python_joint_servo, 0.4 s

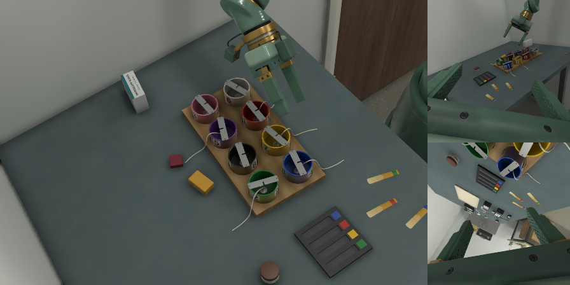R joints 27 63 -95 78 33 30 137, 308 -347 179, 54 56 -63, -82 16 -55, 85. L joints -16 10 -1 74 132 -90 59, 251 112 232, 28 -96 -7, -87 -23 -43, 110. Torso joints 644. Camera 963 -206 1043, -51 -25 -83, -30 95 -10
right.servo_j([0.464, 1.108, -1.660, 1.369, 0.583, 0.518, 2.387])
right.gripper.move(0.085)
left.servo_j([-0.282, 0.178, -0.015, 1.297, 2.306, -1.578, 1.032])
left.gripper.move(0.110)
torso.move(0.644)

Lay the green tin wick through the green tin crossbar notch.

right.servo_j([0.389, 1.073, -1.424, 1.438, 0.737, 0.037, 2.225])
right.gripper.move(0.077)
